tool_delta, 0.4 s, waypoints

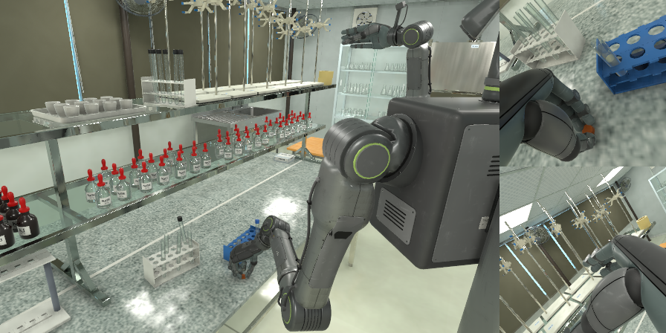R 354 -67 1259, -93 24 29, 23 -25 94, 114, tips 18 -13 147, 25 124 148, 5 125 149, -15 125 145, -33 123 122. L -6 775 980, 0 100 0, 98 0 -18, 10, tips 18 -41 148, 28 -68 149, 7 -68 149, -11 -48 73, -26 -47 65. Camera 793, 1 33 94, 100 -2 0

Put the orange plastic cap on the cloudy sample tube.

R500500500 L503499469500501500490t501494499i499503499m500502499r500499499l500500500
